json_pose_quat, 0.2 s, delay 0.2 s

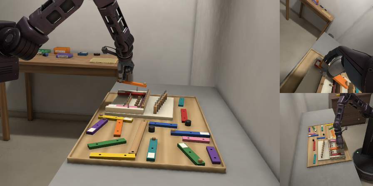R 449 -312 104, -5 8 -100, 91 42 -1, 19, tips 13 23 104, 20 54 106, 5 55 105, -9 35 47, -18 35 43. Base. Camera -559 -1074 401, 80 53 -27, 56 -83 4
{"arm": {"position": [0.449, -0.312, 0.104], "rotation": [0.044, -0.537, -0.842, -0.021], "gripper": 0.019, "thumb": [0.013, 0.023, 0.104], "index": [0.020, 0.054, 0.106], "middle": [0.005, 0.055, 0.105], "ring": [-0.009, 0.035, 0.047], "little": [-0.018, 0.035, 0.043]}, "base": [0.000, 0.000, 0.000]}

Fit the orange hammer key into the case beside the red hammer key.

{"arm": {"position": [0.451, -0.311, 0.066], "rotation": [0.043, -0.528, -0.848, -0.025], "gripper": 0.004, "thumb": [0.013, 0.033, 0.101], "index": [0.019, 0.049, 0.104], "middle": [0.006, 0.050, 0.103], "little": [-0.018, 0.034, 0.044]}}
